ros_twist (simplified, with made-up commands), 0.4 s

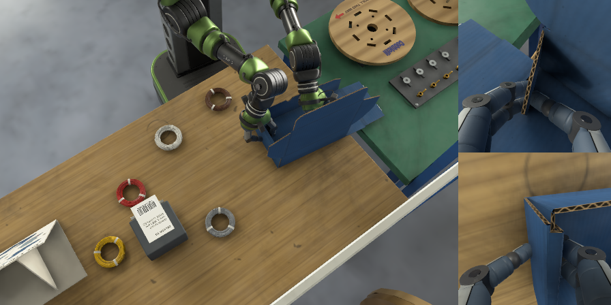R 647 -90 32, 16 21 -96, -2 98 21, 3, tips 0 -10 142, 12 11 145, -12 10 146. L 703 122 25, 54 39 -74, 57 -82 -1, 0, tips 0 1 141, 12 -11 145, -12 -13 145. Base. Camera 1121 -449 1217, -36 19 -91, 45 89 0

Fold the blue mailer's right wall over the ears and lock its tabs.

right_twist: {linear: {x: 0.000, y: 0.005, z: -0.020}, angular: {x: -0.48, y: 0.01, z: 0.01}}
right_gripper: {position: 0.000}
right_thumb: {thumb_x: 0.000, thumb_y: -0.005, thumb_z: 0.005}
right_index: {index_x: 0.000, index_y: 0.005, index_z: 0.003}
right_middle: {middle_x: 0.000, middle_y: 0.005, middle_z: 0.004}
left_twist: {linear: {x: 0.002, y: 0.004, z: 0.021}, angular: {x: 0.01, y: 0.03, z: -0.12}}
left_gripper: {position: 0.000}
left_thumb: {thumb_x: 0.000, thumb_y: 0.000, thumb_z: 0.000}
left_index: {index_x: 0.000, index_y: 0.000, index_z: 0.000}
left_middle: {middle_x: 0.000, middle_y: 0.000, middle_z: 0.000}
cmd_vel: {linear: {x: 0.000, y: 0.000}, angular: {z: 0.000}}
